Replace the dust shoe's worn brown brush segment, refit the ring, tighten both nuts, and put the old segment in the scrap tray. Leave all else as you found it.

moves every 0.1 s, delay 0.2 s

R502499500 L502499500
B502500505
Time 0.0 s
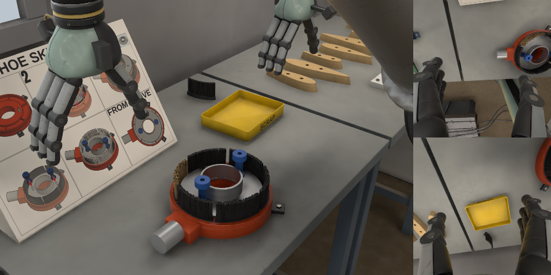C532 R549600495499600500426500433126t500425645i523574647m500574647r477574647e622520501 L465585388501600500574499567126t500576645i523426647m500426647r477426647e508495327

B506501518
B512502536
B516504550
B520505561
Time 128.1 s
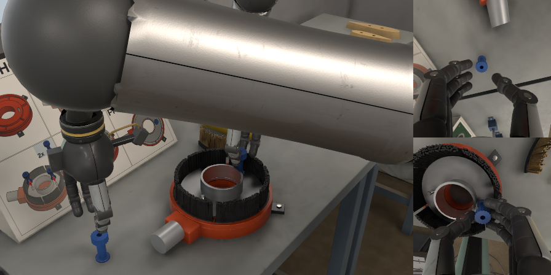C532 R518627440500600500543500590023t500480645i523512645m500521647r477514645e557523493 L460627393500600500547500411033t500526645i523475646m500475647r477475647e483530327

R502500501501553500500t500509497i500499500m500491497r500499499e498509502
R502500500501552500500e498504499
R502500500501552500500t500510497i500498500e499499498
R502500500500552500500t500511497m500490498r500499500e500500500
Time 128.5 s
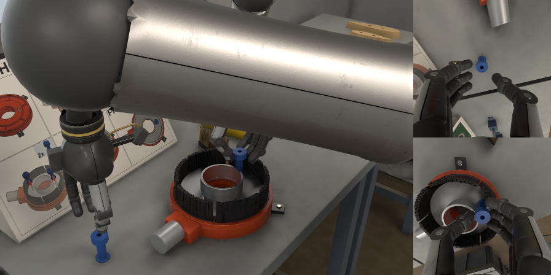C532 R518628440500600500595500533023t500480645i523514645m500520647r477515645e557527495 L460627393500600500546500411033t500526645i523475646m500475647r477475647e483530326

R502500500500552500500m500490497
R503500500500552500500t500510497e500500499
R503500499500552500500t500508497m500492498r500501500e500497498
R502500498501553500500t500505498i500501500m500493498
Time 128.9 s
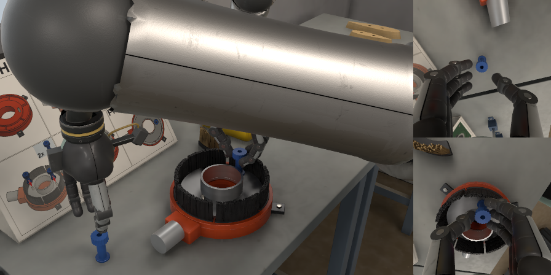C532 R518628440500600500590500457022t500480645i523513645m500521647r477514645e557528495 L460627393500600500547500411033t500526645i523475646m500475647r477475647e483530326

R502500499501553500500t500504499i500502501r500503501e498503500
R502500499500552500500m500494499e499498497
R501500499500552501500t500507498i500501500m500492498r500501501
R501500499500552501500r500499500e499506501
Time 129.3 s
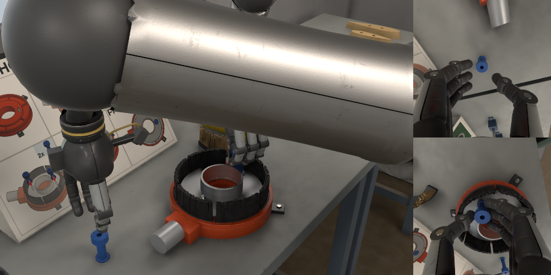C532 R518628440501600500533500406023t500479645i523513645m500520647r477515645e557528495 L460627393500600500546500411033t500526645i523475646m500475647r477475647e483530326

R501500499500553500500m500493498r500499500e499499498
R500500499500553500500t500507498
R500500499501552500500e498506501
R500500500501552500500e499498498
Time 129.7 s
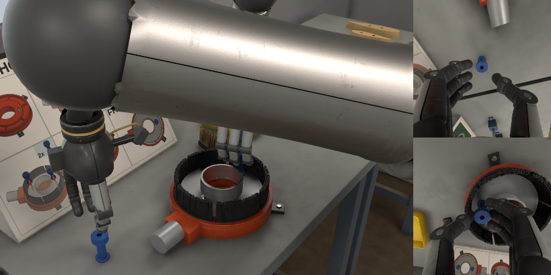C532 R518628440500600500457500410023t500479645i523514645m500520647r477516646e557527495 L460627393500600500547500411033t500526645i523475646m500475647r477475647e483530326

R500500500500552500500t500506498m500494498r500501500e500497498
R500500500500553501500
R500500500501549501500
R501500500500530500500t500508497m500493498r500499499
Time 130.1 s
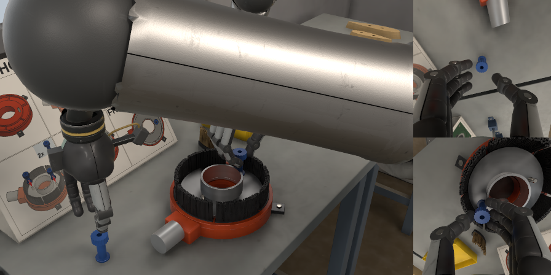C532 R518628440501600500406501466023t500479645i523514645m500520647r477515646e557527495 L461627393500600500547500411033t500526645i523475646m500475647r477475647e483530326

R500500500500511500500t500509497i500499500m500492498
Rt500510497r500498500
Rt500511496i500498499m500491497
Rt500509497m500493498r500499500
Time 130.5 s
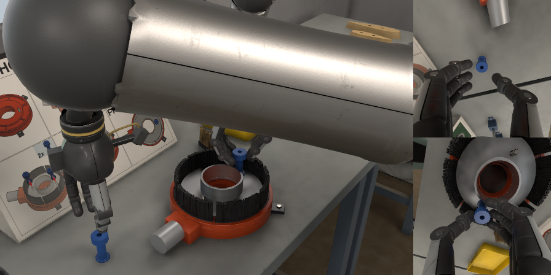C532 R518628440501600500401501513023t500479645i523514645m500520647r477515645e556530496 L460627393500600500547500411033t500526645i523475646m500475647r477475647e483530326

R500500500500494500500t500503499i500500499m500498499
R500500500500486500500t500499500i500501501m500501500r500501500e500495498
R500500500500473501500t500499500i500502501r500502500
R501500500499460500500t500499500i500503501m500501500r500503500
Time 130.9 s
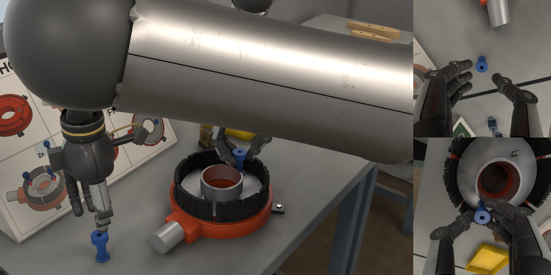C532 R518628440501600500400501507024t500479645i523512644m500520647r477514645e556530496 L461627393500600500547500411033t500526645i523475646m500475647r477475647e483530326

R501500501499451500500m500501500r500503500e501491496
R501499501499449500500t500497500i500504500m500503500r500504500
R501499501500448500500t500495500i500508501m500505500r500506501
R501499500500448500500t500495500i500508501m500504500r500506501e499491494
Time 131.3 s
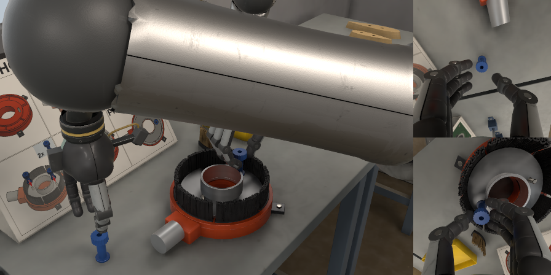C532 R518628440501600500414500448027t500477645i523515646m500521647r477517645e557527494 L460627393500600500547500411033t500526645i523475646m500475647r477475647e483530326

R501499500499449500500t500498500i500507501m500502500r500505501
R502499500499448500500r500504501e501489495
R502500501499448500500
R501499500499449500500e501489493
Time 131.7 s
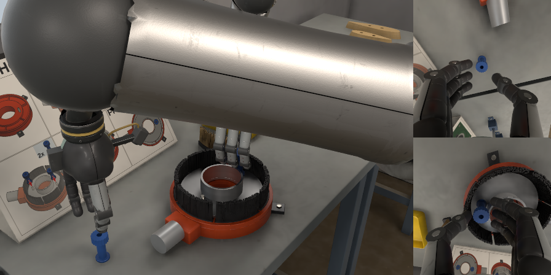C532 R517628440501600500475500403035t500472645i523523647m500525647r477523646e557522492 L460627393500600500547500411033t500526645i523475646m500475647r477475647e483530326

R501499500499449500500r500501500
R502499500500449500500
R502499500499448500500e501489493
R501500501499448500500
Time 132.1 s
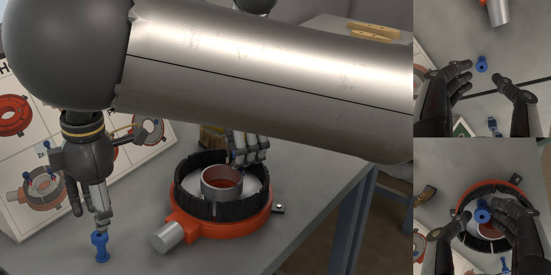C532 R517628440501600500550500413035t500473645i523524647m500525647r477525647e558518489 L460627393500600500547500411033t500526645i523475646m500475647r477475647e483530326

R501500501499449500500
R502499500499449500500e501489490
R502499500499448500500
R501499500500447501500
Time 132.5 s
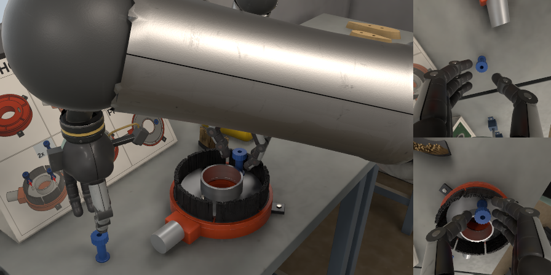C532 R517628440501600500596499473035t500473645i523524647m500525647r477525647e558513486 L460627393500600500547500411033t500526645i523475646m500475647r477475647e483530326

R501499500499449501500
R501499501499449500500e501490489
R502500501499449500500
R502499500499448500500e499498496
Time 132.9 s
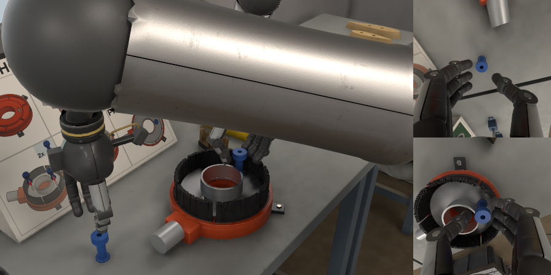C532 R518628440500600500588500548035t500473645i523524647m500525647r477525647e559508482 L460627393500600500547500411033t500526645i523475646m500475647r477475647e483530326

R501499500500448500500
R501500501500448500500e498502500
R501499501499448500500e499503502
R501499501499449500500
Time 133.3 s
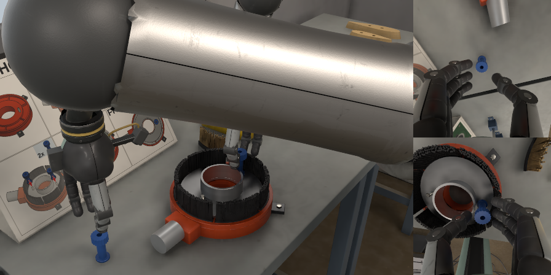C532 R518628440500600501528499596035t500473645i523524647m500525647r477525647e559505479 L460627393500600500547500411033t500526645i523475646m500475647r477475647e483530326

R501499501499449500500e499501500
R502499500499448500500
R502500500499448500500
R502500500500452500500
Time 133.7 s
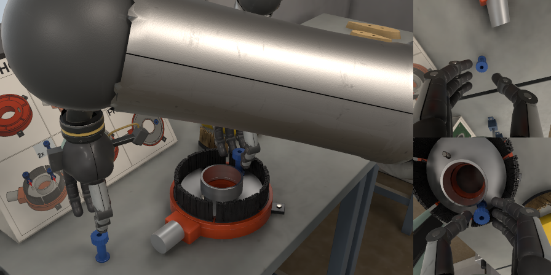C532 R517628440500600500452500588035t500473645i523524647m500525647r477525647e559505479 L460627393500600500547500411033t500526645i523475646m500475647r477475647e483530327

R502499500500471500500
R501499500500489500500
hold
hold
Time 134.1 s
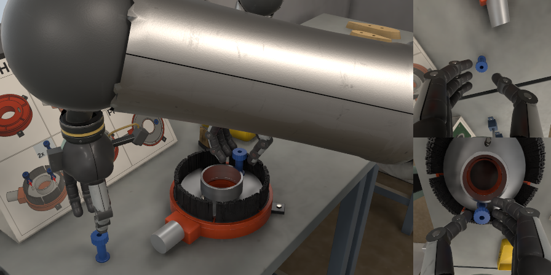C532 R518628440500600501413500550035t500473645i523524647m500525647r477525647e559503476 L460627393500600500547500411033t500526645i523475646m500475647r477475647e483530326

R502498501500501500500t500503500i500498500m500497500r500498500
R502497501500502500500t500506500i500495500m500494500r500495500
R502497500500504500500i500495500r500495500
R502499500500507500500t500506500i500495500m500494500r500495500
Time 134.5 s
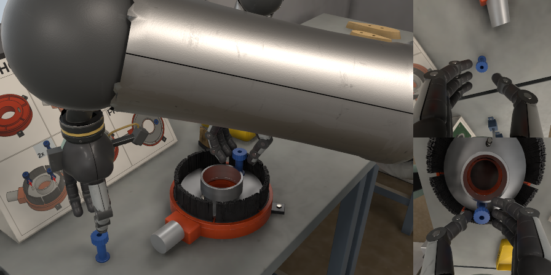C532 R518628440500600501413500550031t500475645i523523647m500523647r477524647e559502476 L460627393500600500547500411033t500526645i523475646m500475647r477475647e483530327

R502499500500517500500t500505498i500498499m500497499r500498499
R501499501500528501500t500512495i500495498m500493497r500495498
R501500501500540501500t500518492i500492497m500489496r500491497
R501499501501549501500t500519492i500492497m500488496
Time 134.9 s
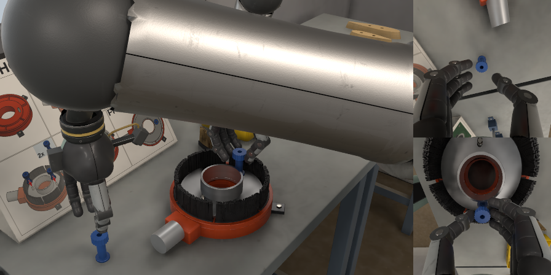C532 R518627440501600500424500565024t500479645i523519646m500521647r477519646e559503477 L460627393500600500547500411033t500526645i523475646m500475647r477475647e483530326

R501499501501552500500t500519492i500493498m500486496r500493498
R500499502501552500500t500518493m500485495
R500499502501553501500t500517493m500484495e499510509
R501499503501553501500t500514494m500485495
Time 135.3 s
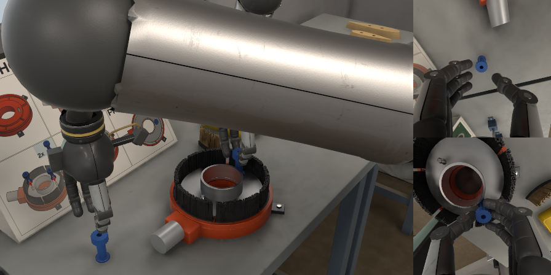C532 R518628439501600500495500600021t500482644i523510643m500521647r477510643e559509483 L460627393500600500547500411033t500526645i523475646m500475647r477475647e483530326

R502499503501552501500t500512496i500502501m500488497r500501501
R502499502501554500500t500510497i500503502m500489497r500502501
R502499502501553500500t500508497m500490497r500503501e498510507
R502499502500553500500t500507497i500503501r500503501
